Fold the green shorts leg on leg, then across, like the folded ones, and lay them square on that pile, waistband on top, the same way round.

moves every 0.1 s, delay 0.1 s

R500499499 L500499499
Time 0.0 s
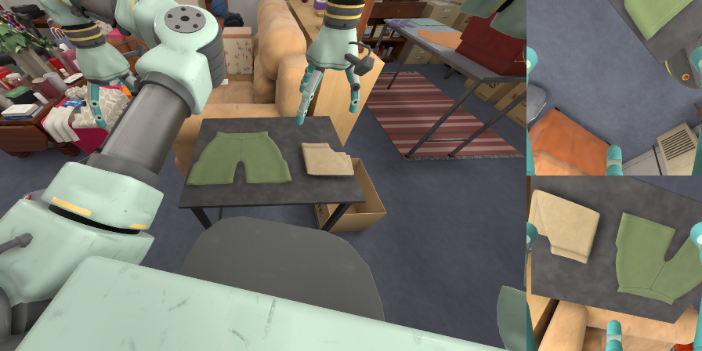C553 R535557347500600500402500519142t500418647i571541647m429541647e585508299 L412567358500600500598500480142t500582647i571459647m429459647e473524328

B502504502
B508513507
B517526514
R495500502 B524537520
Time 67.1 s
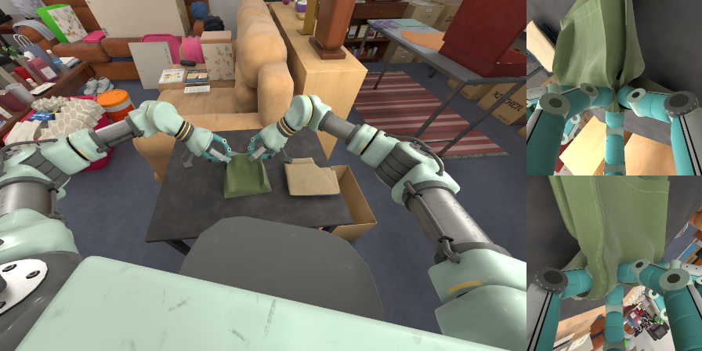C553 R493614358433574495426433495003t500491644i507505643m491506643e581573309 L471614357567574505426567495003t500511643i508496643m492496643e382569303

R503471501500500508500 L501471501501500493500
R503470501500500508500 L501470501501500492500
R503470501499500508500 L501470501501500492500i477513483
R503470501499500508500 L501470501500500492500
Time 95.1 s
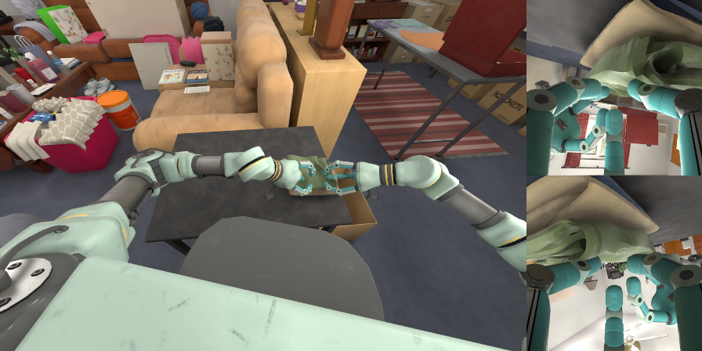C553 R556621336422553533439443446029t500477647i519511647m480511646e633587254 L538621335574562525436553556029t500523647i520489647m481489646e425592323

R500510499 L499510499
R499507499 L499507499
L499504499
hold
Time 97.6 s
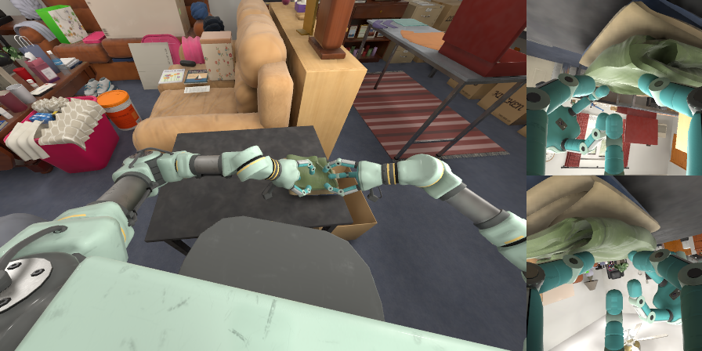C553 R558616337422553533438443446045t500469646i526515647m474515646e634585254 L536616335574562525436553556049t500535647i526485647m474485646e424590323

R513479502 L482479501t500498500
R517481503t500496500i503502500m496502500 L479481501t500499500i504498500m497498500
R520483503 L475483502t500501500i503498500
R522486503t500496500i503502500m497502500 L473486502t500503500i504498500m496498500
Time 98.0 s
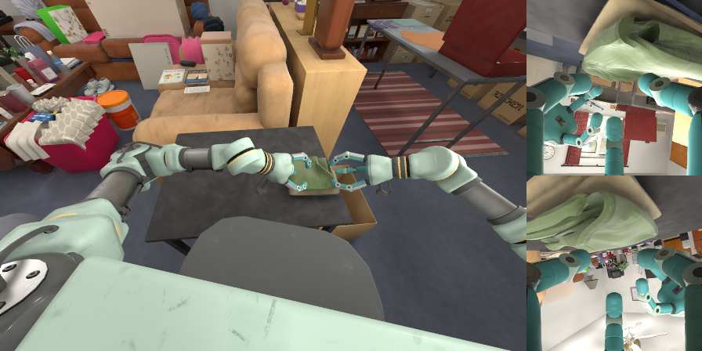C553 R563611338422553533438443446052t500466646i529517647m470517646e636582253 L531611336574562525436553556053t500534647i530483647m471483647e418585324

R522488503 L472488502m497498500
R522490504t500496500i504502500m497502500 L473491501t500504500i503498500m496498500e473488492
R520492503 L475492501
R517494503t500496500i504502500m496502500 L479495501t500504500i504498500m497498500
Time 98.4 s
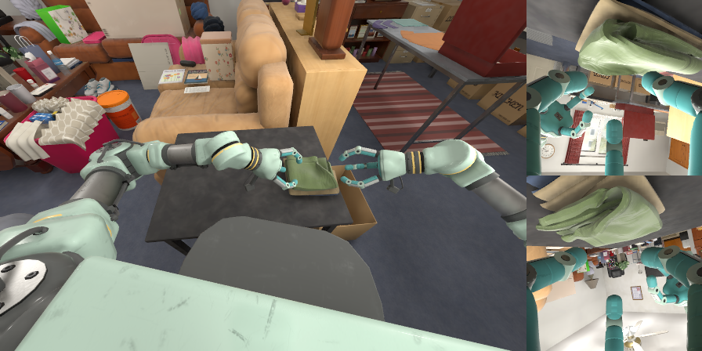C553 R571608339422553533438443446061t500461646i533519647m467519646e637579252 L521608337574562525436553556062t500539647i533481647m466481647e409582321

R512496502 L484496500i503498500
R507498501 L490497500m498499500
R504498500
L497499500
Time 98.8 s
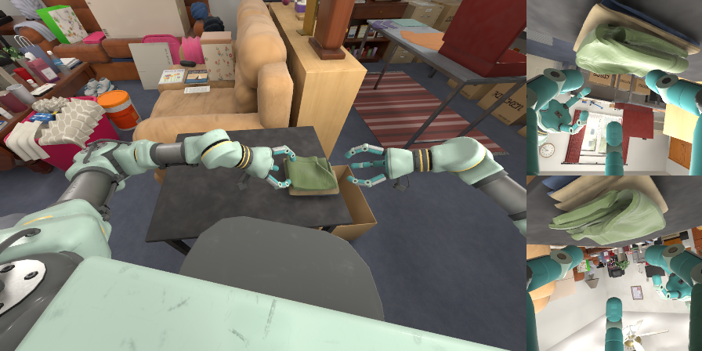C553 R574608340422553533439443446065t500459646i535520647m465520646e637579252 L518608337574562525436553556066t500541647i536479647m465480647e405581320

hold
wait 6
Rt500497500i503502500m497502500 L498499499t500503500i502499500m497498500
R500498499t500495500i504503500m496502500 L497498499500499500500t500504500i504498500m496498500
R501496498499501499500t500495500i505503500m496503500 L495497499499499501500t500505500i505497500m496497500
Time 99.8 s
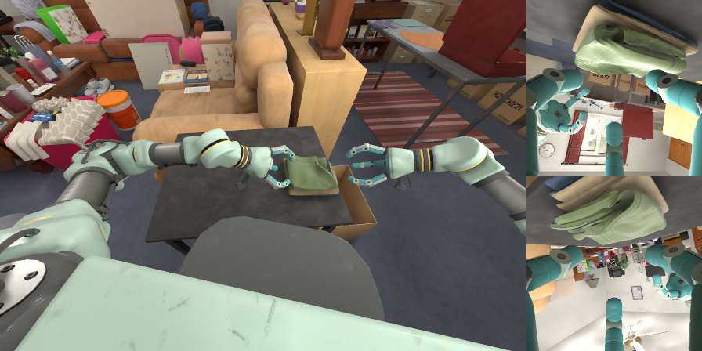C553 R574608340422553533438443446070t500457646i537522647m462522646e637579252 L518608337574562525436553556071t500543647i537479647m462479647e405581319

R503494498m497502500 L494495499m497498500
R504493497498501498500t500496500i504502500m496502500 L492493500498499501500t500505500i504498500m496497500
R506491497497501498500t500496500m496502500 L490491500497498502500i503498500
R507490496496502497500t500495500i505503500m495503500 L487489500497497502500t500505500i504497500m495497500
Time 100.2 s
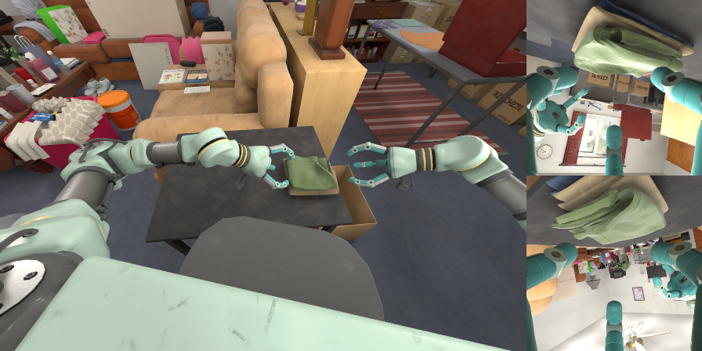C553 R575606339423555533437443447079t500452646i541524647m459524646e638577252 L516607337573564525435553554080t500548647i541476647m459476647e403579319

R508488496496502497500i503502500 L485488499496497503500
R509487495495502496500t500495500i505503500m495503500 L483487499496497503500t500505500i505497500m495497500
R510486495495502496500i503502500m497502500 L482486499495497503500
R511485495495502495500t500494500i505503500m495503500 L480485500495497503500t500505500i505497500m495498500
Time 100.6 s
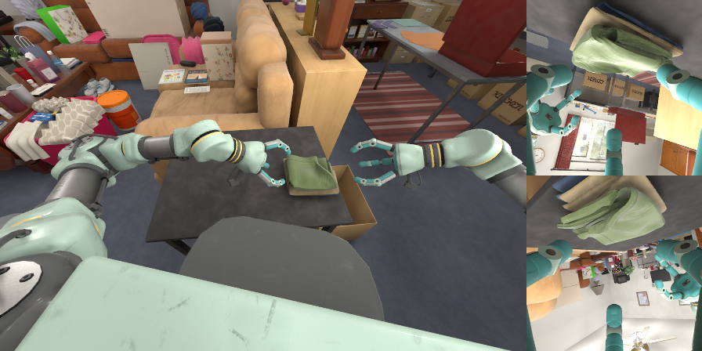C553 R578603338425559532434443451090t500447646i546526647m454527646e639573251 L512603337570567525432553550090t500553647i546473647m454473647e400575319

R512484495494503495500t500497500i503502500m497502500 L479484500495497504500
R513482495494503495500t500495500i505503500m495503500 L478483500494496504500t500505500i505498500m495497500e488478498
R513482494494503495500i503502500m497502500 L477483500494496504500m497498500
R514482494494503495500t500494500i505503500m495503500 L476483499494496504500t500505500i505498500m495497500
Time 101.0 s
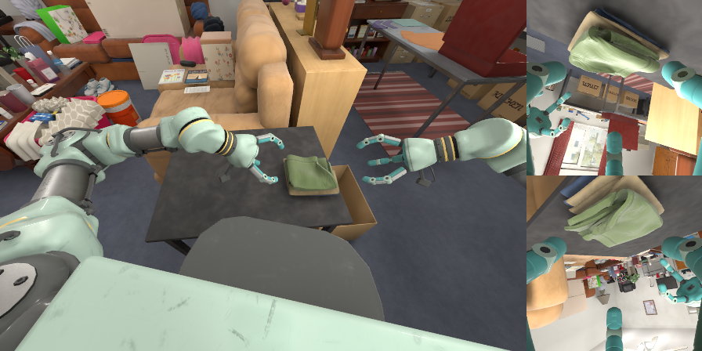C553 R582599337430564530430443457100t500442646i550529647m449529647e641569251 L505599338566571523428553544101t500558647i551471647m449471647e396568318

R514482494493503495500t500497500i502501500m498501500 L476482500494496504500t500503500i502498500m498499500
R514481494493503494500t500495500i505503500m495503500 L476482500494496504500t500506500i505497500m495497500
R514482494493503494500t500498500i502501500m498501500 L476482500494496504500t500503500i502498500m498499500
R514482494494503494500t500494501i506503500m495503500 L477483500494496504500t500506500i505497500m495497500
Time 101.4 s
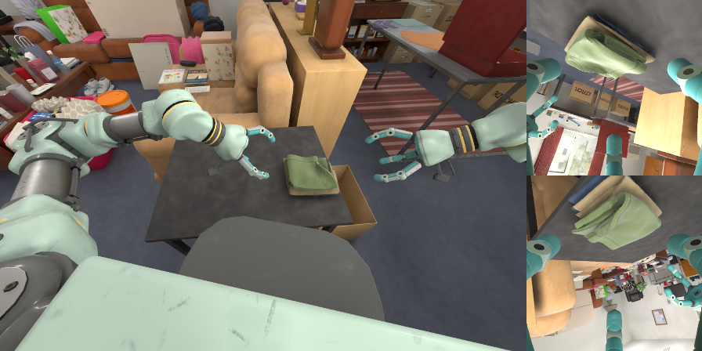C553 R587593335434570527425445463111t500436646i555532647m445532647e641564252 L497593338562575521423553537112t500564647i555468647m445468647e392562316

R513483494494502495500t500498501i503501500m498501500 L477483500494496504500t500502500i502499500m498499500
R513483495494502495500t500494500i506503500m494503500 L479484500494496504500t500506500i506497500m494497500
R512484495495502496500t500498500i502501500m497501500 L480484500495496504500t500502500i503499500m497498500
R510485495495502496500t500494500i505503500m494503500 L481485500495497504500t500506500i506497500m494497500
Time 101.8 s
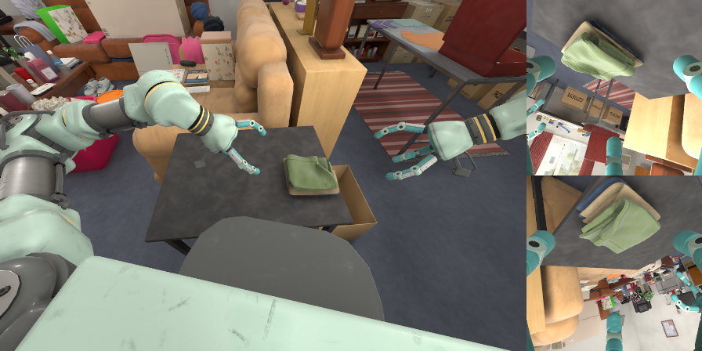C553 R592588333439576524421447469121t500431647i560534647m441534647e642560252 L490588338558579519420551530122t500569647i559466647m441466647e389558314

R509487495495502496500t500497500i502502500m498502500 L483486500496497503500t500503500i503498500m497498500
R509488496496502496500t500494500i506504500m495503500 L484488499496498503500t500506500i505497500m495497500
R508489497496502497500t500497500i503502500m498502500 L486490499496498502500t500503500i502499500m498499500
R506491497497502497500t500494500i505503500m495503500 L489491499497498502500t500505500i505497500m495497500
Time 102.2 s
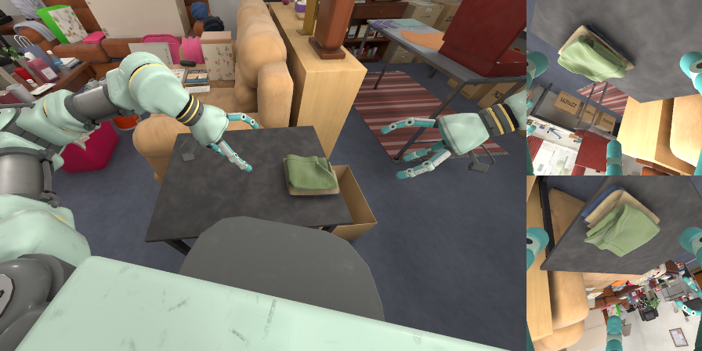C553 R595585332443579521418449473133t500425647i565538647m436537647e642556253 L485585338554582517417550525134t500575647i565463647m435463647e387554312

R505492497t500497500i502501500m497501500 L491493499t500503500i503498500m497498500
R503494497498501498500t500495500i505503500m495503500 L493494500499499501500t500505500i505497500m495497500
R502495498 L495496500499499501500
L497497499
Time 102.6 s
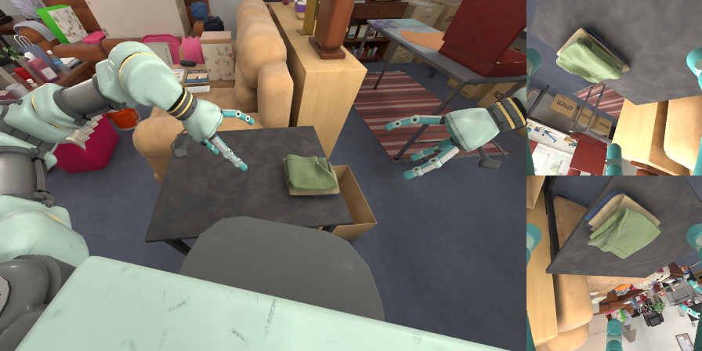C553 R597583331445581520417450476142t500419647i570541647m430540647e642555253 L482583338553583516416549523142t500580647i570460647m430460647e386553311

R500498499 L498498499t500501500
hold
hold
hold
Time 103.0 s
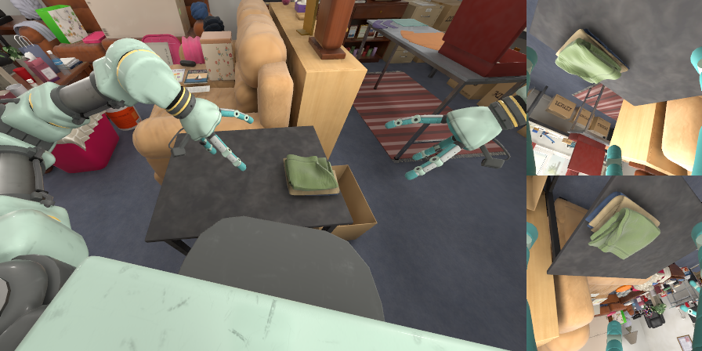C553 R597582331445582519417450477142t500418647i571541647m429541647e642555254 L482582338552584515415549522142t500582647i571459647m429459647e386553311

hold
hold
hold
hold
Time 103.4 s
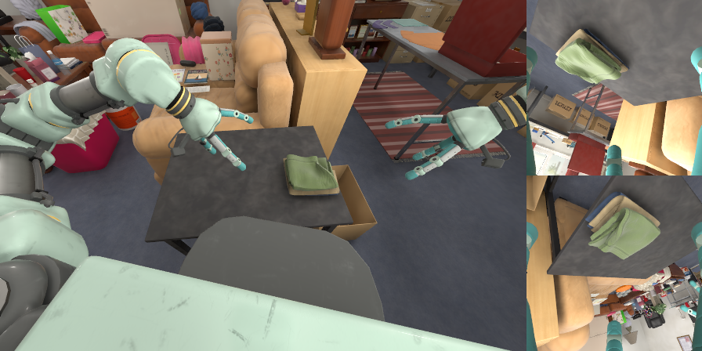C553 R597582331445582519417450476142t500418647i571541647m429541647e642555254 L482582338552584515415549522142t500582647i571459647m429459647e386553311

hold
hold
hold
hold
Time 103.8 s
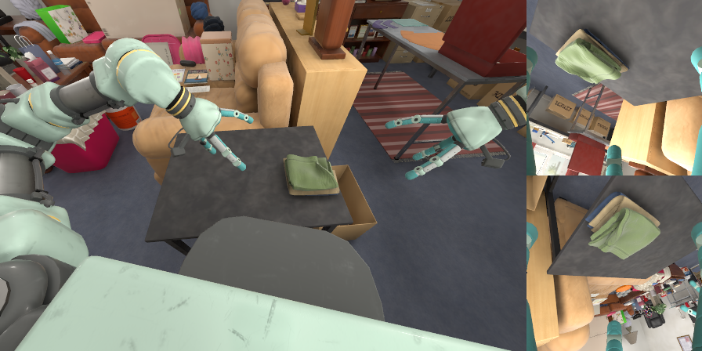C553 R597582331445582519417450476142t500418647i571541647m429541647e642555254 L482582338552584515415549522142t500582647i571459647m429459647e386553311

done
